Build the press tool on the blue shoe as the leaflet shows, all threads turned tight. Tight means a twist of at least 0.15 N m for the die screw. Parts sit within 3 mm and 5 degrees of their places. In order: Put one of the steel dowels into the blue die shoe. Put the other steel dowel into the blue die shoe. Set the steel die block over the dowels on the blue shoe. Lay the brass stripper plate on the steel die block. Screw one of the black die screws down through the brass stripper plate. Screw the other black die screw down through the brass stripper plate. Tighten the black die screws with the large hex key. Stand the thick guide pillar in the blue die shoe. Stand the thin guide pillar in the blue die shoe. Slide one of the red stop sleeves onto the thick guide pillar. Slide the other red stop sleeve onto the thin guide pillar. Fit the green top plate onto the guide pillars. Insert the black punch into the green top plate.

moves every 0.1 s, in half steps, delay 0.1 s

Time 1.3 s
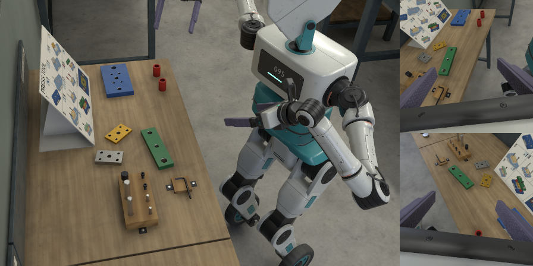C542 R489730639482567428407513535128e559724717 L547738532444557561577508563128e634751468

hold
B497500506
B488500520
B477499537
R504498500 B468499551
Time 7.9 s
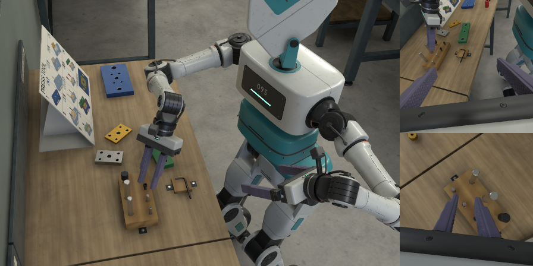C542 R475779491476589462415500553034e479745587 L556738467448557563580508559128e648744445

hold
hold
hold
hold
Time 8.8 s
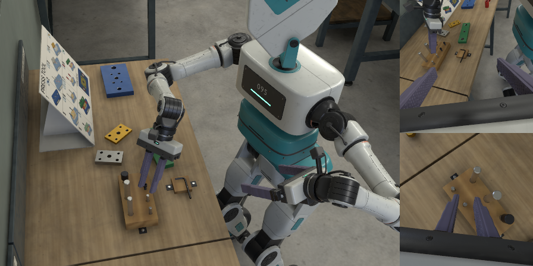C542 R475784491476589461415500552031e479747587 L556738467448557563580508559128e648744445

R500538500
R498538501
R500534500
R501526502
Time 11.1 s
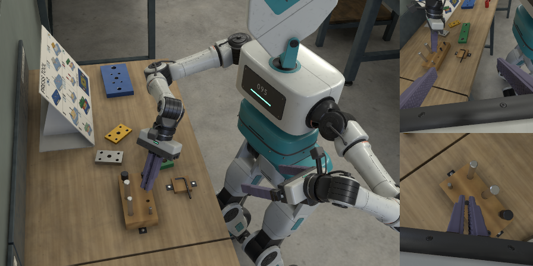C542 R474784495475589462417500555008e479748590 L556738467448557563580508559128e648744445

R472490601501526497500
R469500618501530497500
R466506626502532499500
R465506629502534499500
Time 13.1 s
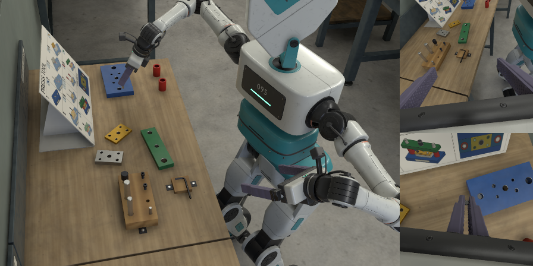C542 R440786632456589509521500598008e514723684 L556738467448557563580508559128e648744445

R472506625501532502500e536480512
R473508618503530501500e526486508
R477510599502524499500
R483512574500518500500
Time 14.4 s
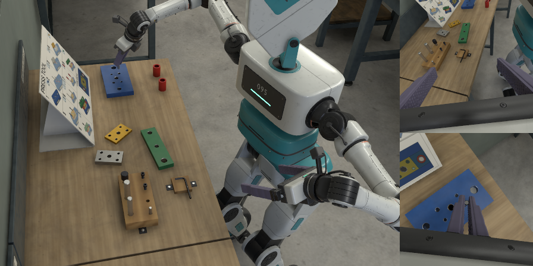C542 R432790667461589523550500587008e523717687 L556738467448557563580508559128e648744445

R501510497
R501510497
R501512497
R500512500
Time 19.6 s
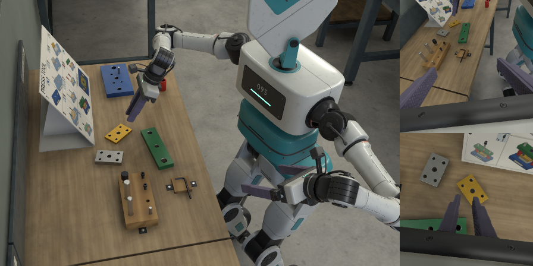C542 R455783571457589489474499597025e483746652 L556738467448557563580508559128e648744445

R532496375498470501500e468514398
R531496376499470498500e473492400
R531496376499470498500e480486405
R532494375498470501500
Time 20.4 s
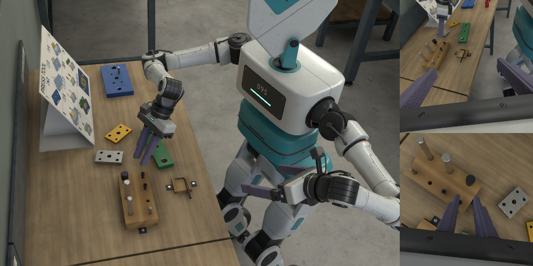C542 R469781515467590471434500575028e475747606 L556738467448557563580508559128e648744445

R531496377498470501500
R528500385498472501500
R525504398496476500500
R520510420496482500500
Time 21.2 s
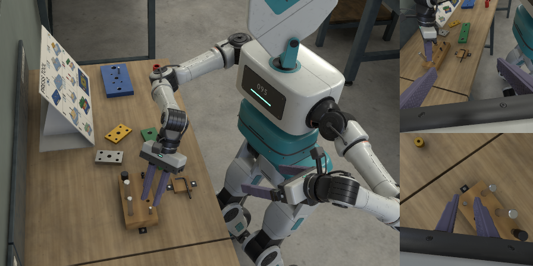C542 R479784479476589462415499552031e484743576 L556738466448557563580508559128e648744445

hold
hold
hold
R500508500
R500516500
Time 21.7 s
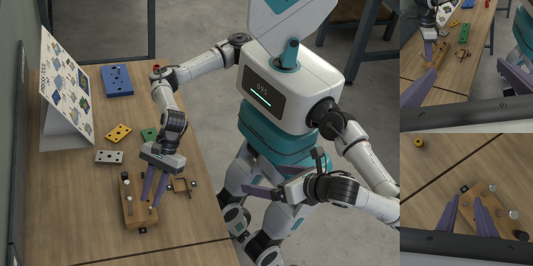C542 R478785479476589461415500552031e484744577 L556738467448557563580508559128e648744445

R500526500
R500532500
R500536500
R502536499
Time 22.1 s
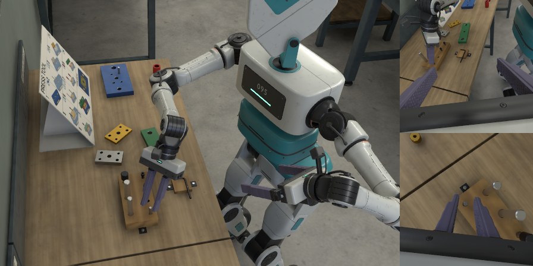C542 R478791479476589462415500552031e484747577 L556738467448557563580508559128e648744445

R502528499
R500518500
hold
hold
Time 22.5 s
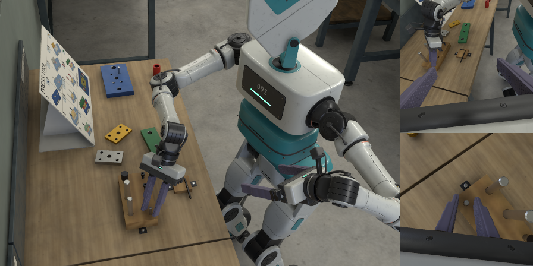C542 R478796479476589462415500552031e485750578 L556738467448557563580508559128e648744445

R500500500500500500469
hold
hold
hold
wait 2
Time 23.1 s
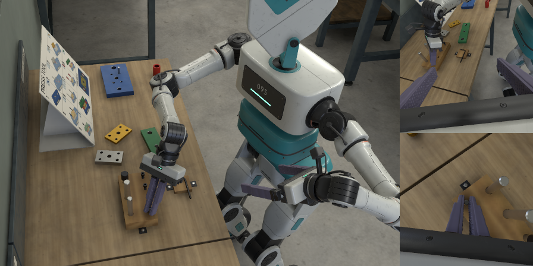C542 R478796479476589462415500552008e485750578 L556738467448557563580508559128e648744445

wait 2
R500492500
R500482500
R500470500
R501460502
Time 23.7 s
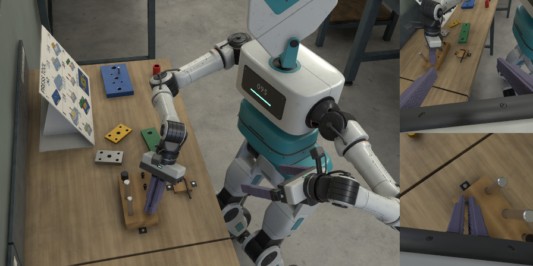C542 R478794479476589461415500552008e485749578 L556738467448557563580508559128e648744445

R498452510500502500500
R494452525500506500500
R483462550500512500500
R475474575500516500500
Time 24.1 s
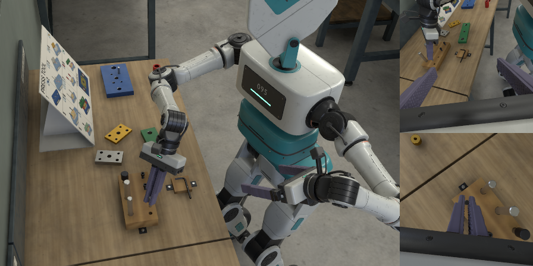C542 R478785482475589462416500554008e483745579 L556738467448557563580508559128e648744445

R469486600501522497500
R464496618501526497500
R460500627502528499500
R459500629502530499500
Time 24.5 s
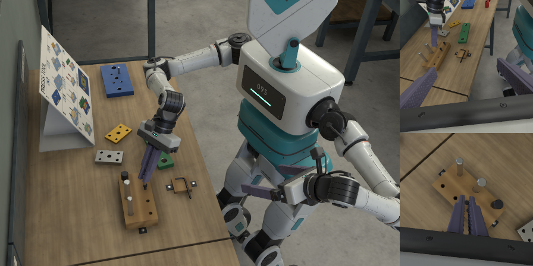C542 R471781502470589465425501567008e477745595 L556738467448557563580508559128e648744445

R460500629502530499500
R460500629502530499500
R461502630502530499500
R461502630502530499500
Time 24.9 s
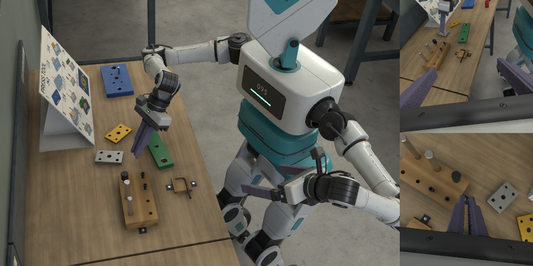C542 R463780530463589473442501581008e474746618 L556738467448557563580508559128e648744445

R461502630502530499500
R463502630502530499500
R462504628502530499500
R462506628502530499500
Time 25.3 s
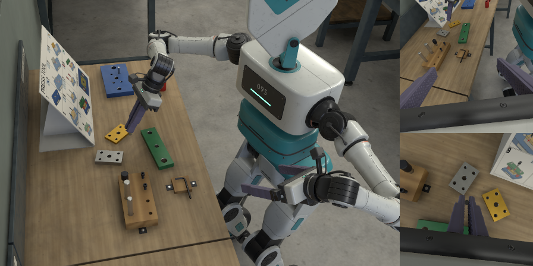C542 R454781559458589482461501592008e478745642 L556738467448557563580508559128e648744445

R462508628502528499500
R462510628502528499500
R462510628502530499500
R462510628501530502500
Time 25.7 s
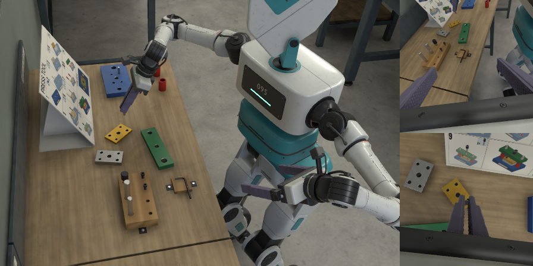C542 R446782587456589492482501598008e490740664 L556738467448557563580508559128e648744445

R465510629501528502500
R465510629502528499500
R464512627502530499500
R464512627500530500500
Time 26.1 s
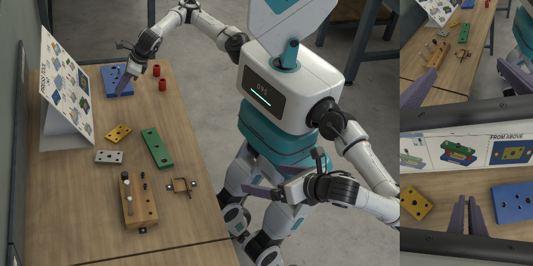C542 R438785615455589502504500600008e505730679 L556738467448557563580508559128e648744445

R468514621500526500500e547470525
R473516607501524502500e534486517
R477520583501520502500e519492509
R483522559500514500500
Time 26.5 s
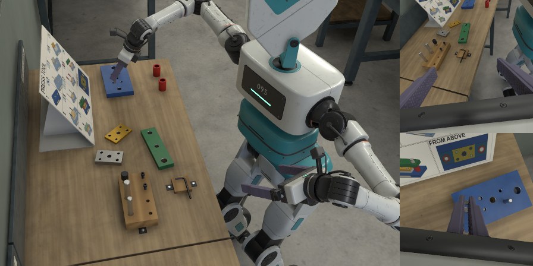C542 R431788641456589511525500597008e515724685 L556738467448557563580508559128e648744445

R492522530
R496516511
R499508503
R500502500
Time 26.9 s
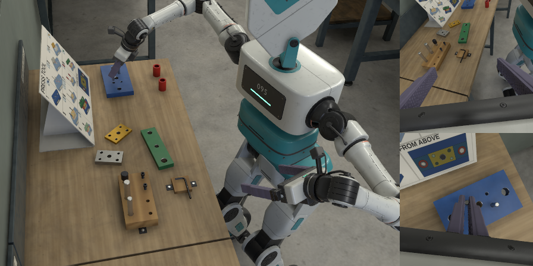C542 R428792650457589513531500595008e517723685 L556738467448557563580508559128e648744445

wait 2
R500502500
R500506500
R500510500
R502512499
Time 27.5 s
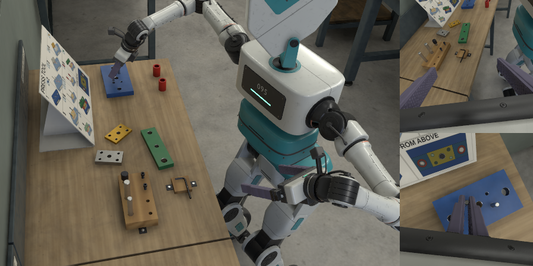C542 R428793650457589514531500595008e517723685 L556738467448557563580508559128e648744445

R502512499
R500512500
R500512500
R500512500
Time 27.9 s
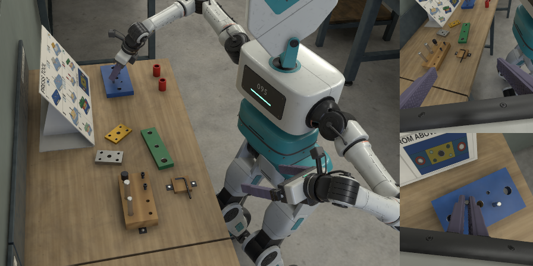C542 R428796650457589514531500595008e516723685 L556738467448557563580508559128e648744445

R500510500
R500510500
R500510500
R500510500
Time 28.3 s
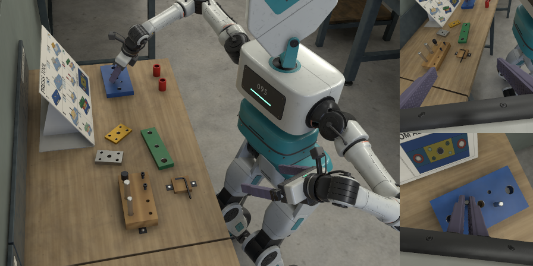C542 R428798650457589513531500595008e516723685 L556738467448557563580508559128e648744445

R500512500
hold
R498502501500500500500
R500502500
hold
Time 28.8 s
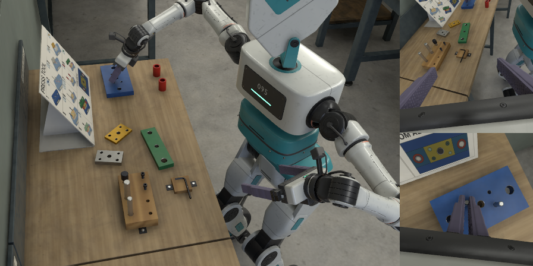C542 R428798650457589514531500595008e516723685 L556738467448557563580508559128e648744445

R500502500
hold
hold
R500502500499500498514
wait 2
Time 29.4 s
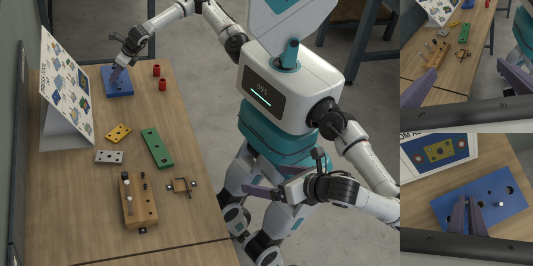C542 R428798650457589514531500595008e516723685 L556738467448557563580508559128e648744445

hold
hold
R500500500
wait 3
R500492500
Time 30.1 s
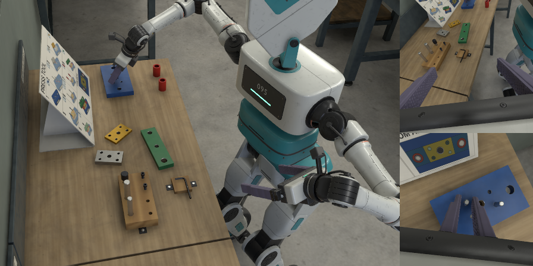C542 R428799650457589513531500595022e516723685 L556738467448557563580508559128e648744445

R500482500
R501468497
R500458491502500499504
R503460472
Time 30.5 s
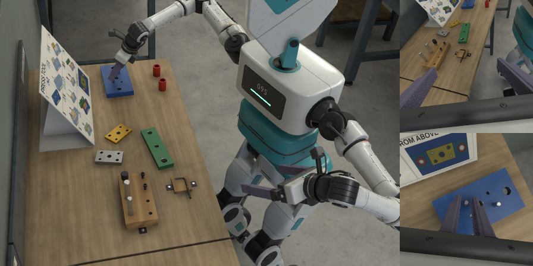C542 R428793649457589514531500595022e517722685 L556738467448557563580508559128e648744445

R504466447499496498511
R505478421498492496500
R508492399498492496508
R511504385500492496500
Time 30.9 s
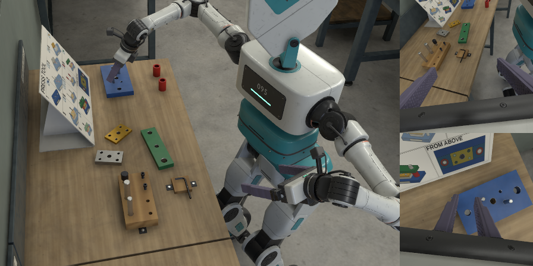C542 R430787636458590512527500596041e511726683 L556738467448557563580508559128e648744445

R512506378499490494508
R510506374497490495500
R510506374497490495509
R511508376499490494500e432538415
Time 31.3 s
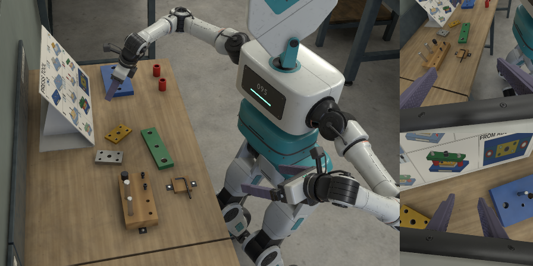C542 R432788609461592508520500598058e496737671 L556738467448557563580508559128e648744445

R511508376500490496508e438534405
R510506374498490496500e447532399
R514508372497490495508e455524398
R513506375499488494500
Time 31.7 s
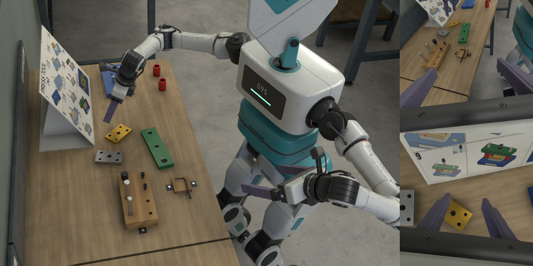C542 R435790581465593505513500599074e482746650 L556738467448557563580508559128e648744445

R512506378500488496507
R511510385498490496500
R511516396498492496503
R506518418498494496500
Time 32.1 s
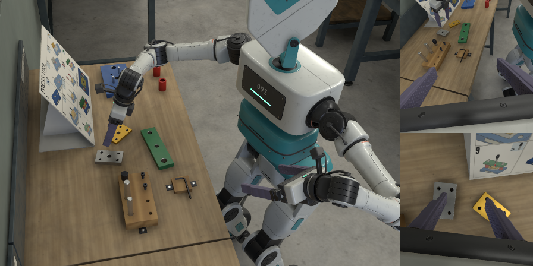C542 R437792555469595502505499600084e475748626 L556738467448557563580508559128e648744445

R505520445497496499500
R503520472498496501500
R501516488
R501510497
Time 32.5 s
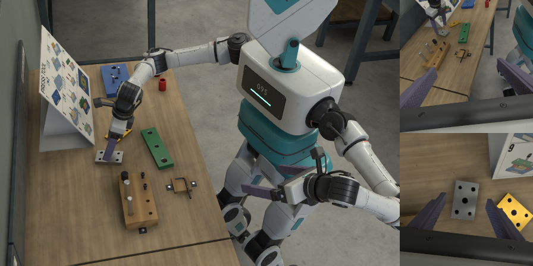C542 R438796545469595501502499600084e475750615 L556738467448557563580508559128e648744445

R500504500
hold
hold
R500504500
R500510500
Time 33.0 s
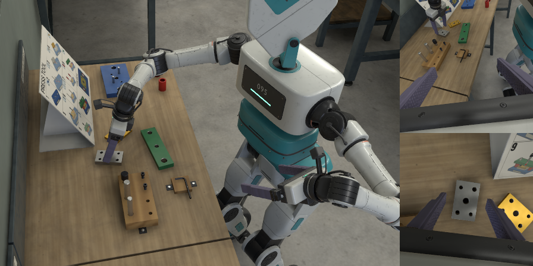C542 R438797544469595501502500600084e475751615 L556738467448557563580508559128e648744445

R501520502
R500526500
R500528500
R500528500
